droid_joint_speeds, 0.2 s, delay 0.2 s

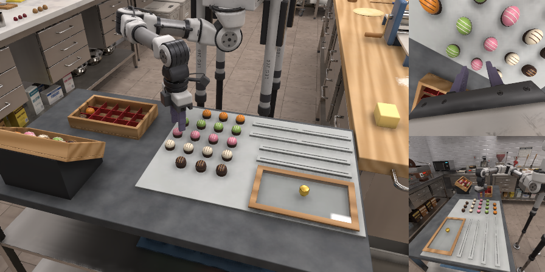R joints 59 101 -84 116 -77 92 -83, 672 -5 57, -1 -1 -100, 64 77 -1, 41. Torso joints 615. Base. Camera 1403 371 603, -75 -30 -59, -37 93 0

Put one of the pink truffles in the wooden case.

[0.00, -0.04, -0.06, 0.02, -0.06, -0.04, 0.01, 0.67, 0.000, 0.000, 0.000, 0.00]
